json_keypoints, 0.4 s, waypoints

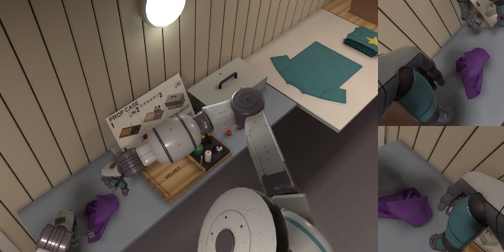R 716 -20 965, -11 -1 -99, 98 17 -11, 54, tips 21 21 154, 30 95 155, 6 95 154. L 655 214 990, -1 1 -100, -93 37 1, 46, tips 21 -25 153, 30 -91 155, 6 -91 155. Base. Camera -5 272 2230, 46 -44 -77, -68 -73 0
{"right": {"points": [729.6, -19.2, 1084.2, 680.3, -26.5, 969.0, 752.5, -13.8, 960.9], "thumb": [21.2, 21.0, 153.6], "index": [29.8, 94.9, 154.8], "middle": [5.9, 95.3, 154.4]}, "left": {"points": [656.2, 212.2, 1109.7, 624.5, 225.6, 990.1, 685.9, 201.4, 989.3], "thumb": [20.8, -24.9, 153.3], "index": [30.1, -91.0, 154.6], "middle": [5.9, -91.5, 154.5]}, "base": [0.0, 0.0, 0.000]}

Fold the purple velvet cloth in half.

{"right": {"points": [840.4, 26.2, 1020.1, 762.9, 23.2, 921.4, 831.5, 26.2, 894.9], "thumb": [21.3, 21.4, 153.6], "index": [29.8, 94.6, 154.7], "middle": [5.9, 94.8, 154.3]}, "left": {"points": [658.5, 214.3, 1107.8, 626.6, 227.5, 988.1, 688.2, 203.1, 987.4], "thumb": [21.0, -24.6, 153.3]}, "base": [0.2, 0.2, 0.000]}
